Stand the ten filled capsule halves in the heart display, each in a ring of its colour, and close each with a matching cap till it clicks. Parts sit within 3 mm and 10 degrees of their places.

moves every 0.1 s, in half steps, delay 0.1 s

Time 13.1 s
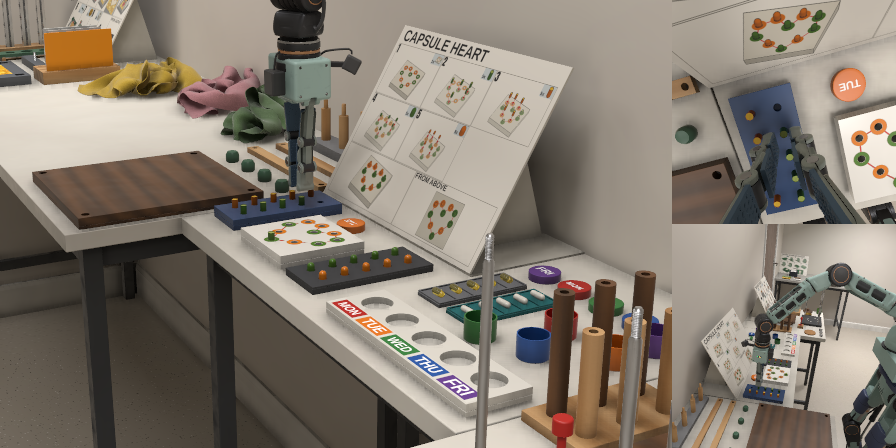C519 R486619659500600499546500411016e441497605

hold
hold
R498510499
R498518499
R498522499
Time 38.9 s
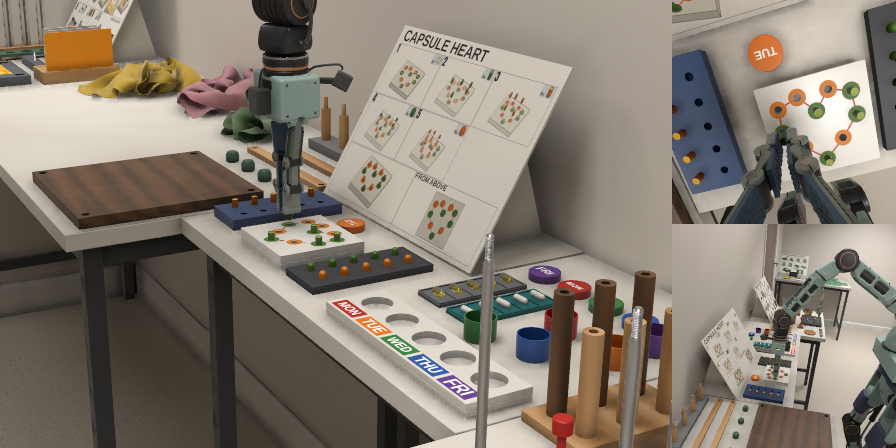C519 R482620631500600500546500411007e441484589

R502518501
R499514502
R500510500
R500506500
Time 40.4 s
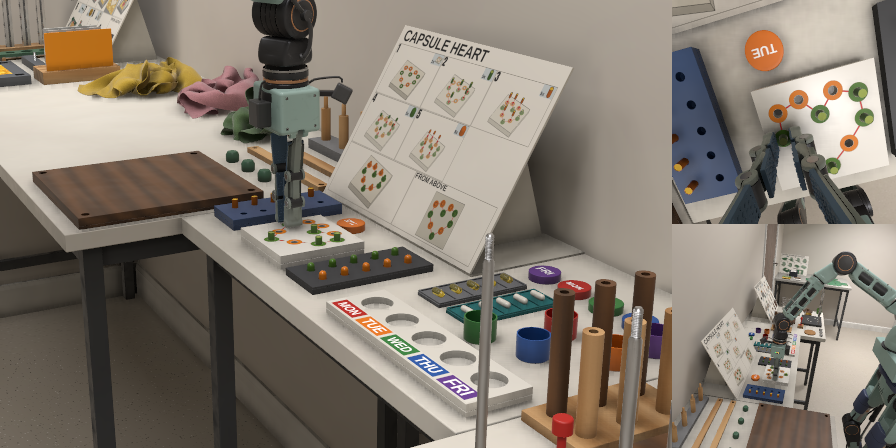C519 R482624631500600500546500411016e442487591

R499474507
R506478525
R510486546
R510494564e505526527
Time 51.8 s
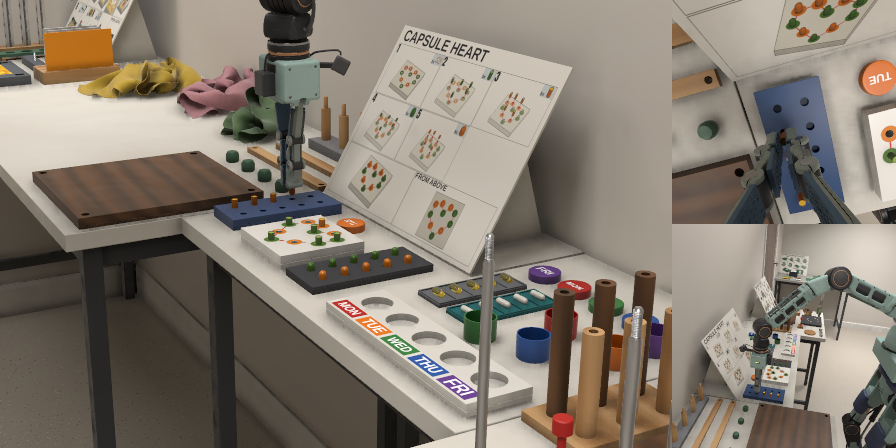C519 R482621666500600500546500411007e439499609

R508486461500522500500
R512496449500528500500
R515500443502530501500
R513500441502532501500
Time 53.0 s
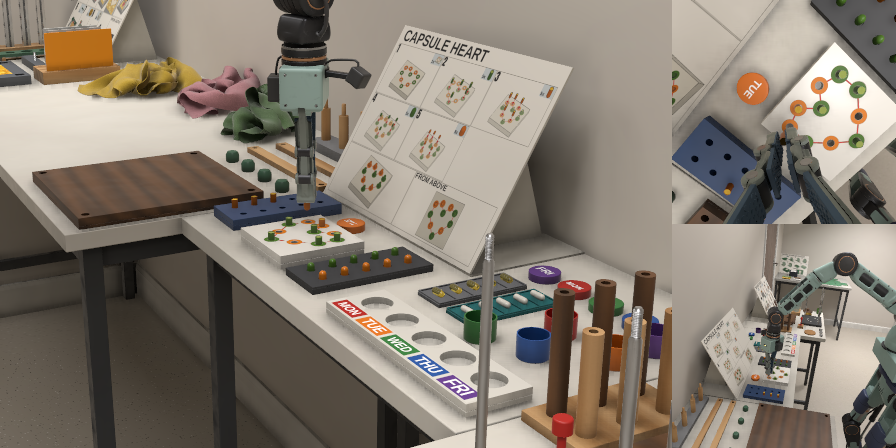C519 R489618637500600501491501400007e440486596

R501502498500502500500
hold
hold
R500500500
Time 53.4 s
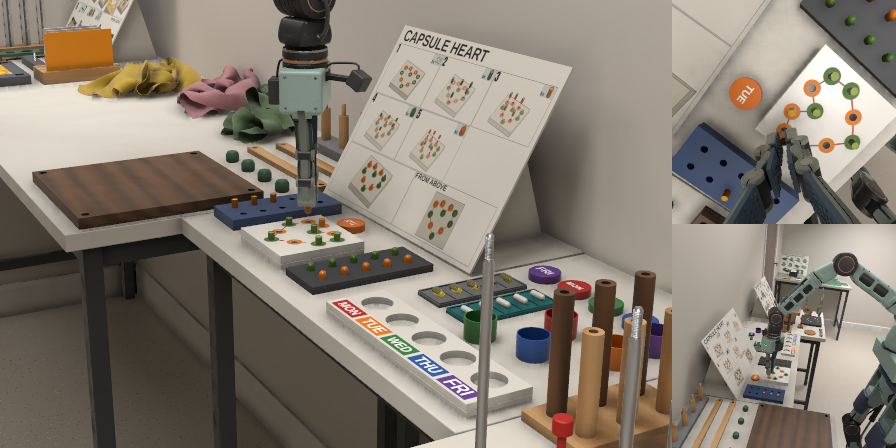C519 R489618635500600500487500401007e440486596

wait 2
R500508500
R500516497
R501520498
R500518500e508512496
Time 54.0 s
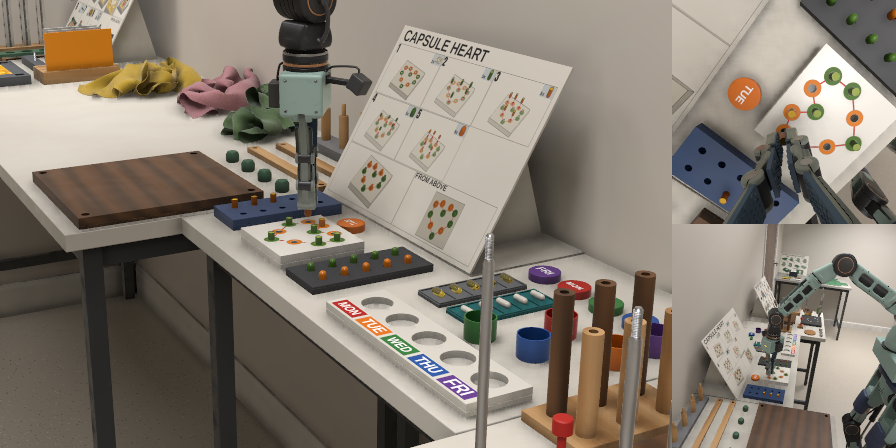C519 R489620635500600500487500401007e441487596

R499516502
R500514500
R500508500
R500506500
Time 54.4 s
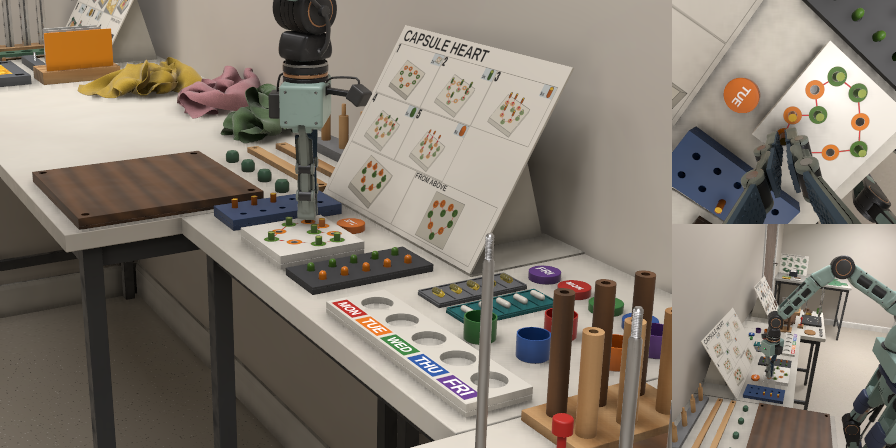C519 R489623635500600500487500401007e442490596

hold
hold
R500500500500500500510
R500500500500500500509
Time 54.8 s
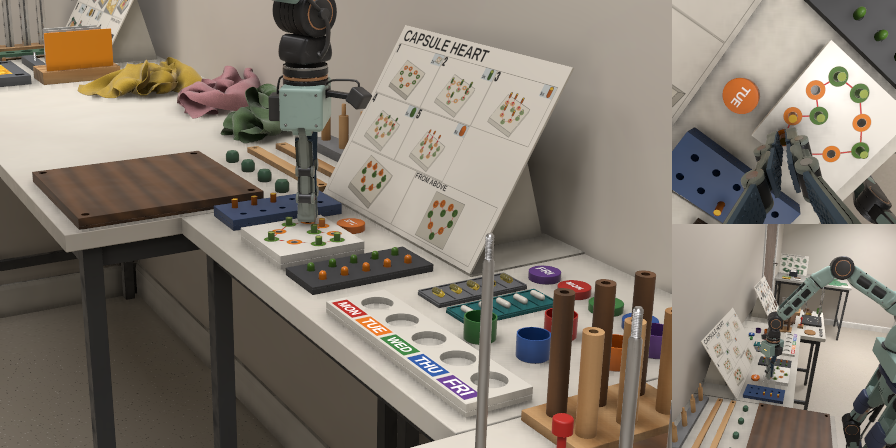C519 R489624635500600500487500401007e442490596

hold
hold
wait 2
R501494498
R500486500
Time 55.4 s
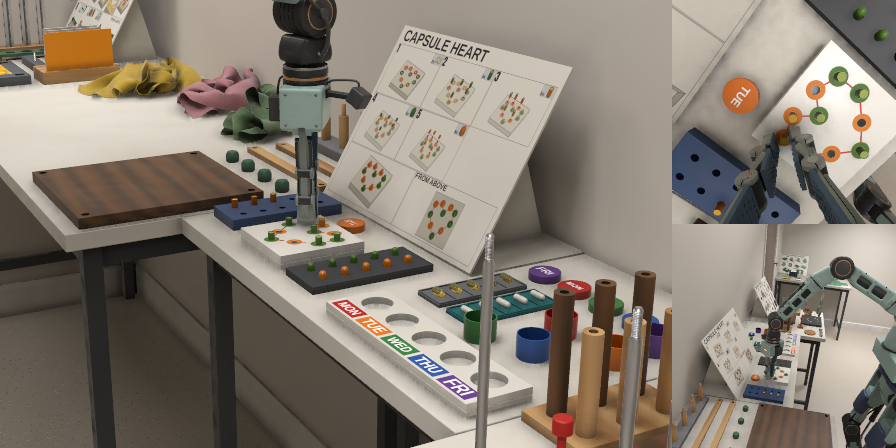C519 R489624635500600500487500401016e442490596

R499478502
R495474506
R487480523
R480486545
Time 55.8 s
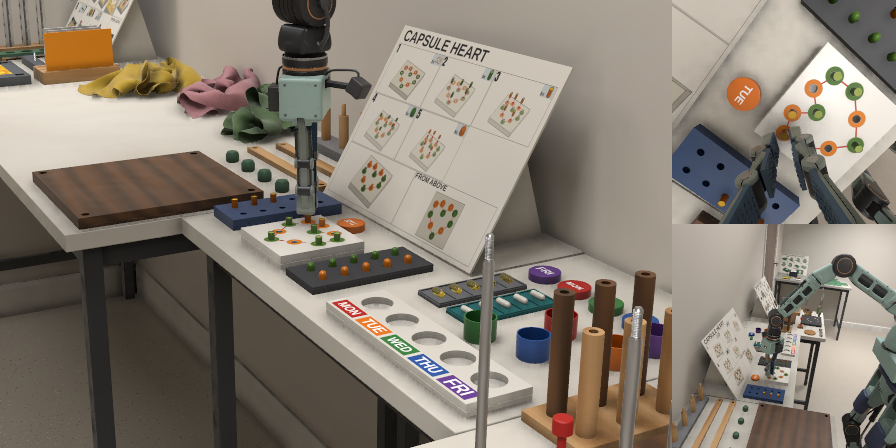C519 R489620635500600500487500401016e441488595

R469494565
R462500574
R459502577
R463502576
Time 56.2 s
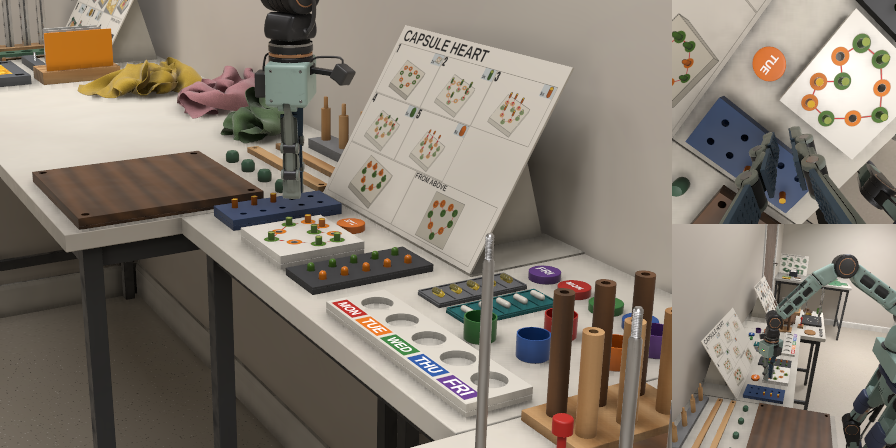C519 R483618648500600500487500401016e437488603

R469502562
R477504545
R488504529
R493502515
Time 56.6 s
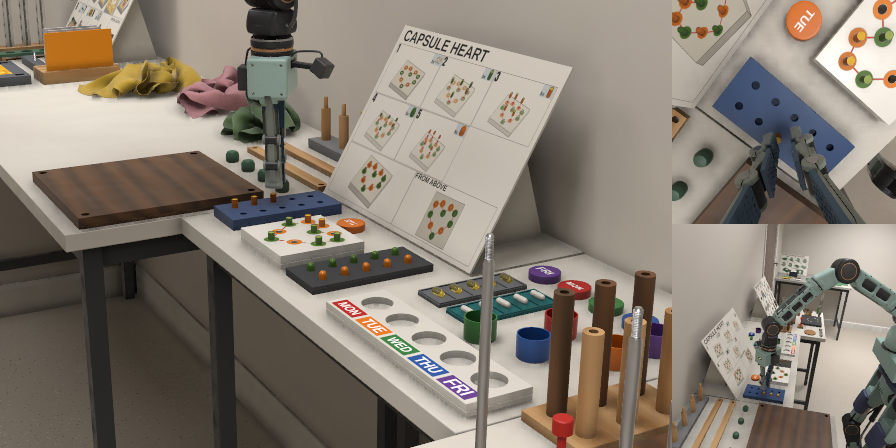C519 R476619661500600499487499401016e433490611

hold
R499500502
hold
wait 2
R500510500
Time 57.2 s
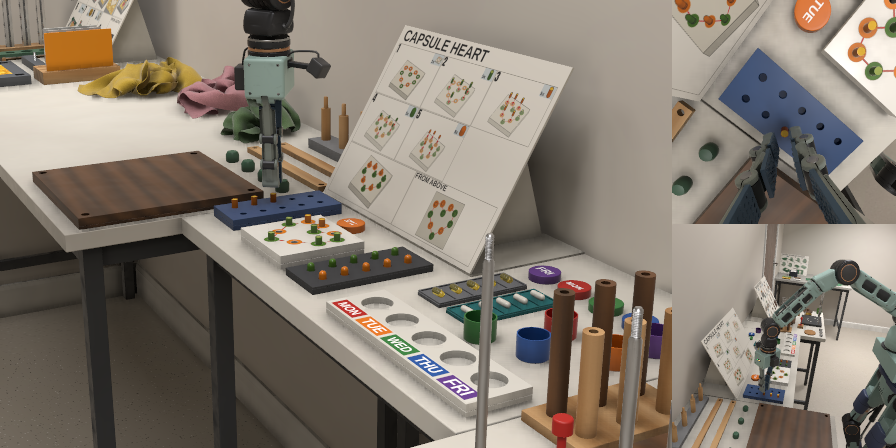C519 R475619663500600500487500401016e433491612

R500518497
R501522498
R500522500
R500516500
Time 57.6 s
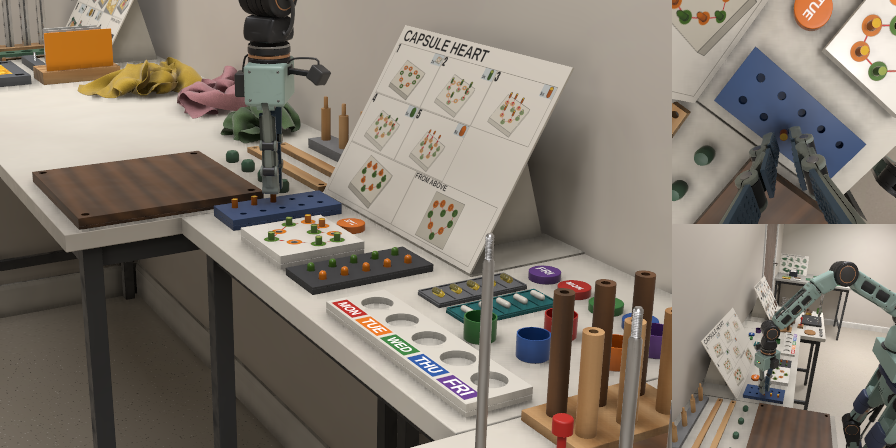C519 R475622663500600500487500401016e433493613

R500510500
hold
hold
R500500500500500500484
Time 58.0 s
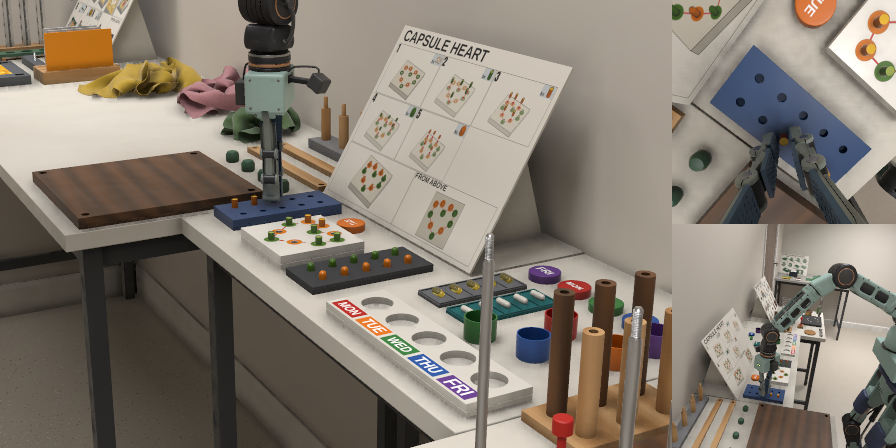C519 R475625663500600500487500401016e434495613

hold
hold
hold
hold
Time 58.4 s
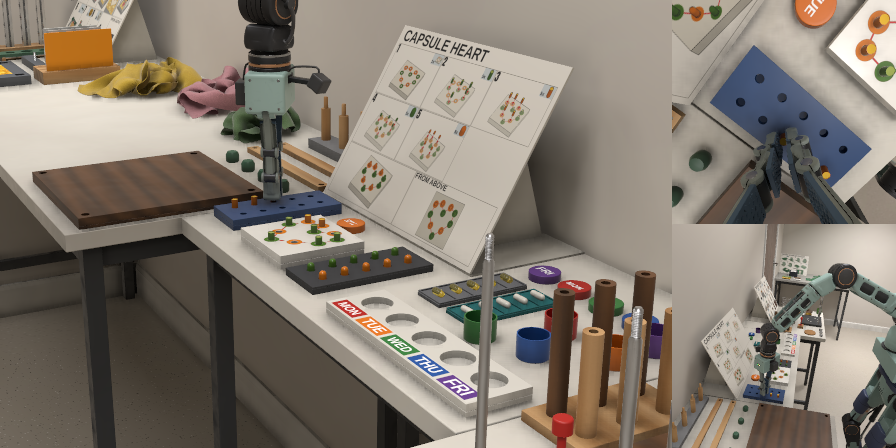C519 R475625663500600500487500401008e434495613

hold
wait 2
R500492500
R500486500
R498478499
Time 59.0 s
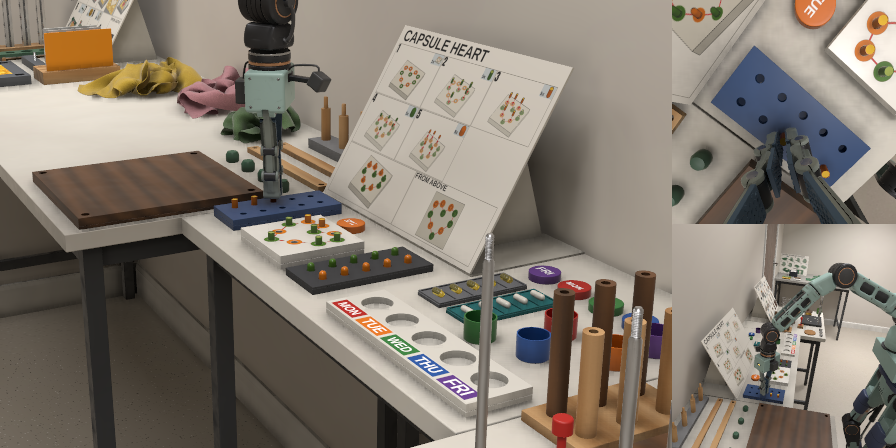C519 R475624663500600500487500401007e434494613

R500472497
R501472486500494500500
R502478471500486500500
R506488454500478500500e514476460
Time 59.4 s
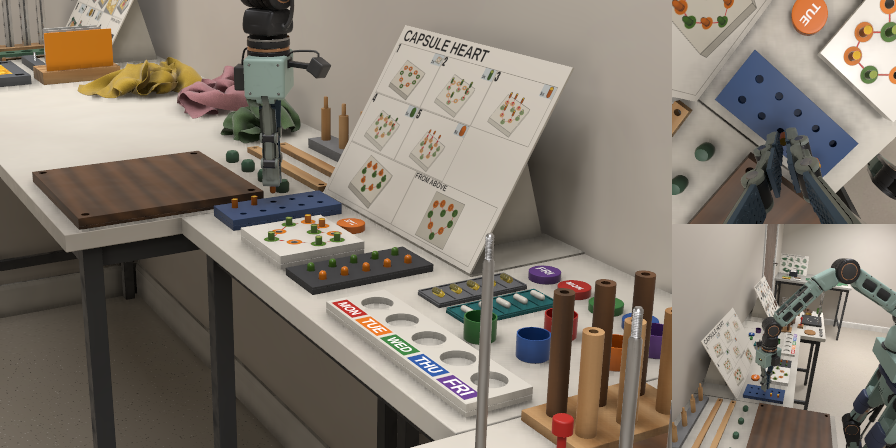C519 R475618661500600500491500400007e433490611

R507496437499474502500
R509500428500470503500
R509500428499468502500
R509500428500468500500
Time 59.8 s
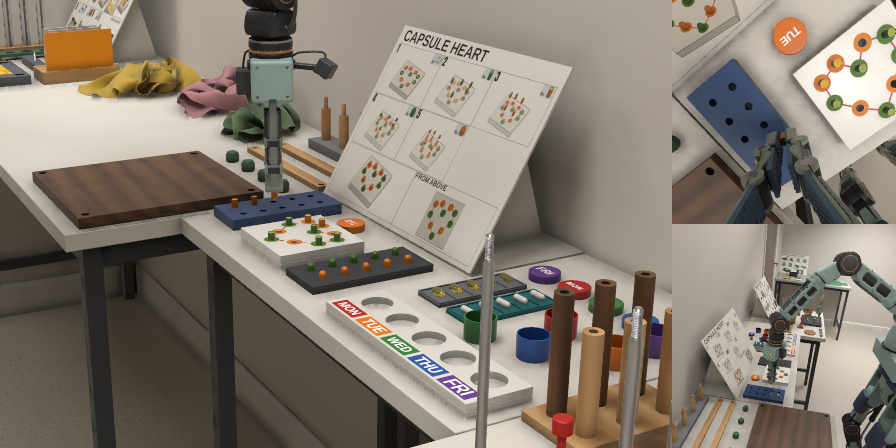C519 R477617647500600500511500401007e436485602

R508502425500468500500
R507500429500468500500
R506502434497470500500
R506504447497476500500
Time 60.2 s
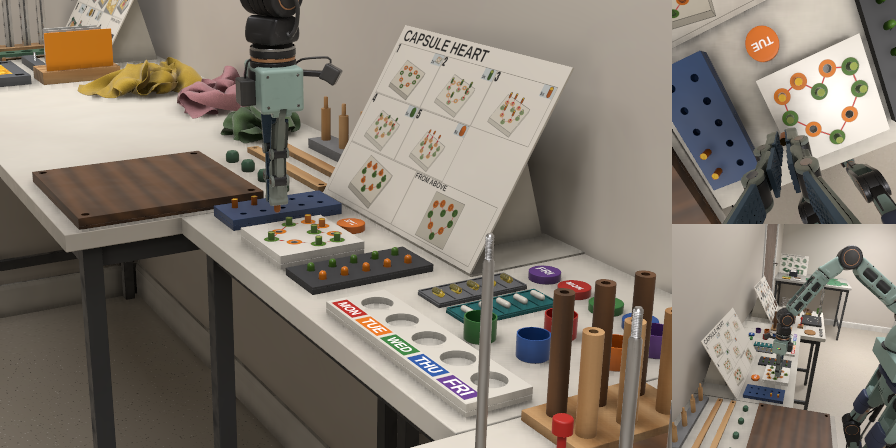C519 R478617631500600500535500406007e438481591

R505504461499482502500
R503504477500490500500
R500502487500494500500
R499500494
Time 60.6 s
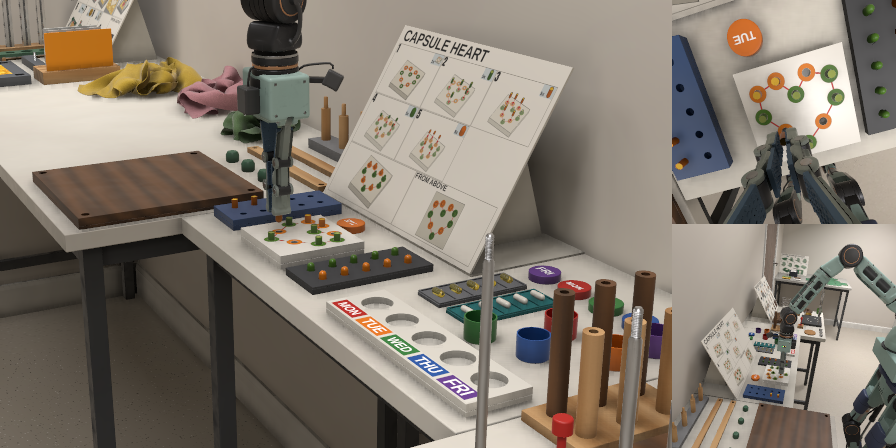C519 R479618624500600500546500411007e440480585

hold
hold
hold
hold
R500510500
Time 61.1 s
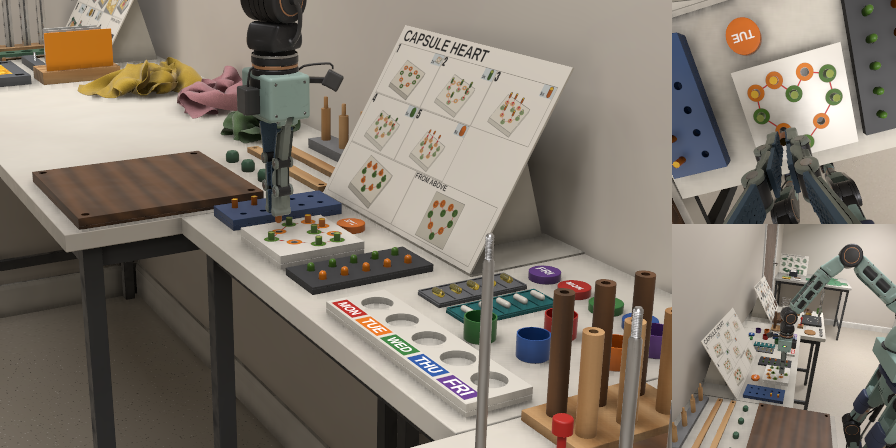C519 R479618624500600500546500411007e440479584

R502518501
R502520501
R500518500
R498516499
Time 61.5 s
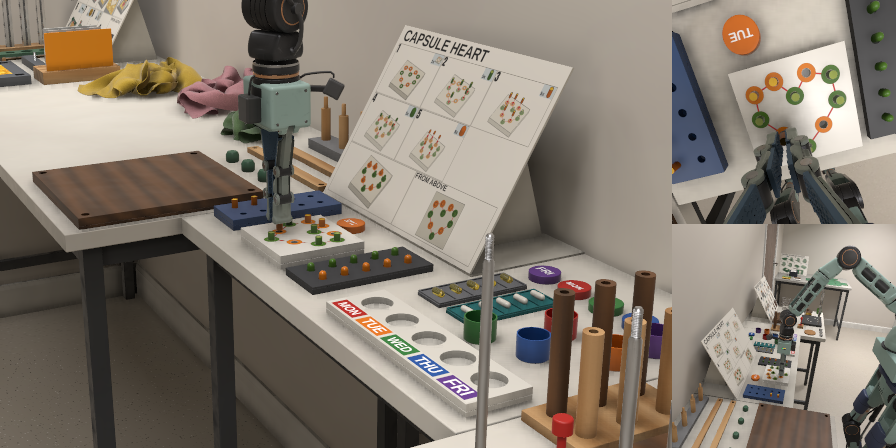C519 R479621624500600500546500411007e441481585

R500514500501500498500
R500510500
R500506500
hold
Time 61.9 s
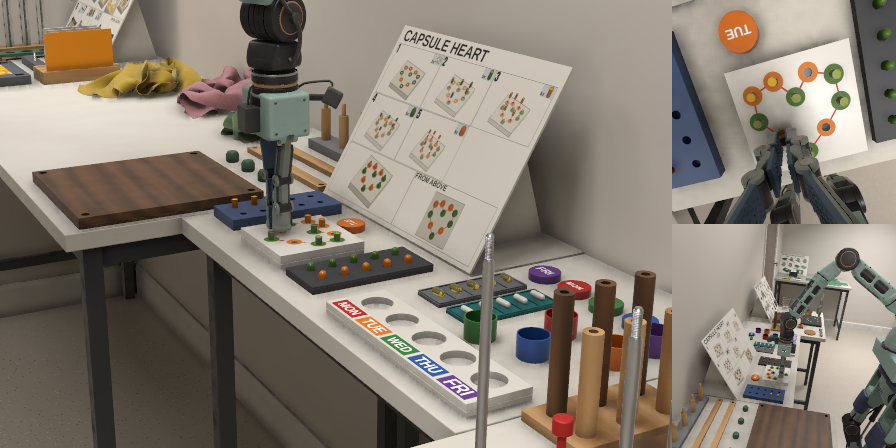C519 R479624624500600500547500411007e442483586

hold
R500502500500500500510
R500502500500500500509
hold
hold
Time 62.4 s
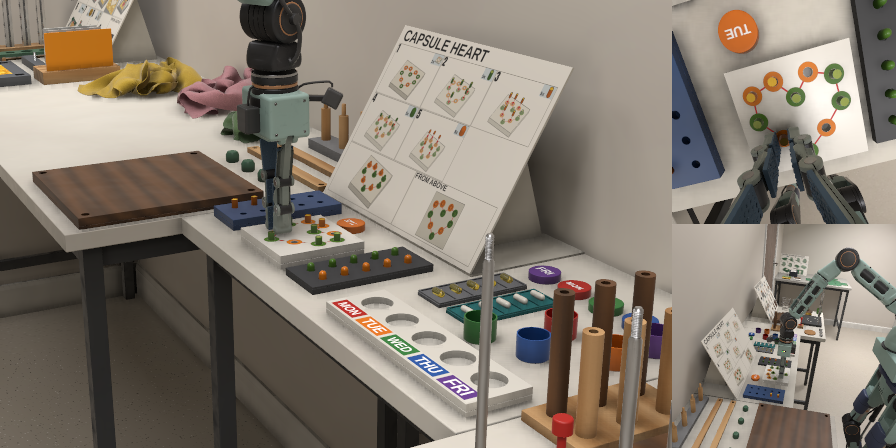C519 R479624624500600500547500411017e442483586

hold
hold
R500492500
R500484500
R499478504
